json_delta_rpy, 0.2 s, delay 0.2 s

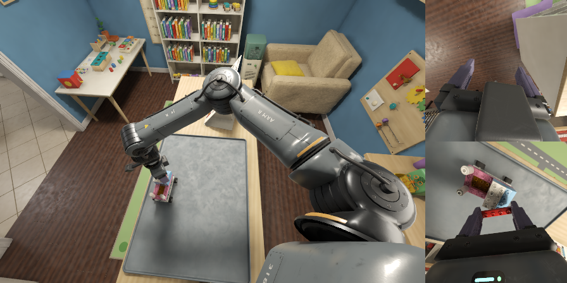R 528 -137 160, 0 0 -100, 90 -43 0, 63. L 207 611 97, 0 0 -100, 0 -100 0, 94. Base. Head -55 58. Camera 200 -57 830, 31 -44 -85, -82 -58 0

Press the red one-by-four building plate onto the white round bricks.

{"right": {"position": {"x": -9.1, "y": 26.9, "z": -0.5}, "rotation": {"roll": -0.1, "pitch": -0.1, "yaw": 16.4}, "grip": 0.57}}
